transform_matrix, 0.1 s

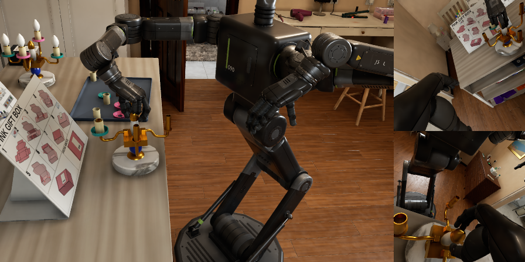R 426 -76 1046, 0 0 -100, -74 67 0, 32, tips 14 23 124, 24 70 125, 7 70 125, -10 40 66, -21 39 60. L 237 342 1183, 0 0 -100, -94 33 -1, 96, tips 15 12 123, 21 -106 124, 4 -106 125, -13 -107 122, -28 -104 102. Base. Camera 857 911 1652, -48 -70 -52, -84 54 5
right matrix: -0.668 -0.744 -0.003 0.426 -0.744 0.668 0.003 -0.076 0.000 0.004 -1.000 1.046; gripper: 0.032; thumb: 0.014 0.023 0.124; index: 0.024 0.070 0.125; middle: 0.007 0.070 0.125; ring: -0.010 0.040 0.066; little: -0.021 0.039 0.060
left matrix: -0.335 -0.942 0.005 0.237 -0.942 0.335 -0.001 0.342 0.000 -0.005 -1.000 1.183; gripper: 0.096; thumb: 0.015 0.012 0.123; index: 0.021 -0.106 0.124; middle: 0.004 -0.106 0.125; ring: -0.013 -0.107 0.122; little: -0.028 -0.104 0.102
base: 0.000 0.000 0.000

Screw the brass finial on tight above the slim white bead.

right matrix: -0.490 -0.872 -0.001 0.426 -0.872 0.490 -0.002 -0.076 0.003 0.000 -1.000 1.047; thumb: 0.015 0.023 0.124
left matrix: -0.335 -0.942 0.005 0.237 -0.942 0.335 -0.002 0.342 0.000 -0.005 -1.000 1.183
